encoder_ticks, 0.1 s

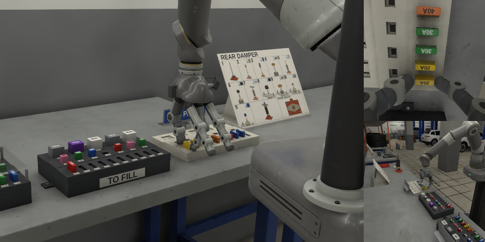R joints -47 45 -47 104 27 59 125, 587 105 911, -1 0 -100, -95 -31 1, 30, tips 0 -28 176, 30 124 157, 0 25 178, -30 125 157. Torso joints 778. Camera -499 547 1317, 89 -35 -29, -35 -94 4
1511,2564,1508,3235,2351,2722,3474,30,0,-28,176,30,124,157,0,25,178,-30,125,157,778

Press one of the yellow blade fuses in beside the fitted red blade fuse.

1511,2564,1508,3235,2351,2723,3475,11,0,-23,176,30,125,157,0,19,178,-30,124,157,778
